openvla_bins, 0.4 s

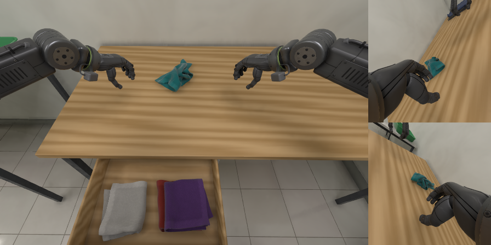R 191 -135 551, -11 50 86, -63 -70 33, 37, tips 13 15 104, 17 64 105, 3 64 105, -10 64 102, -23 66 92. L -190 -135 552, 11 50 86, -63 70 -33, 36, tips 12 -15 104, 17 -64 106, 3 -64 105, -10 -65 102, -23 -66 92. Base. Head 0 52. Camera 1320, 0 -61 -79

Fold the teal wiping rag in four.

127 128 128 128 128 128 117 128 128 128 128 128 128 128 128 128 128 128 128 128 128 128 127 128 128 128 128 128 115 128 128 128 128 128 128 128 128 128 128 128 128 128 128 128 191 155 128 128 128
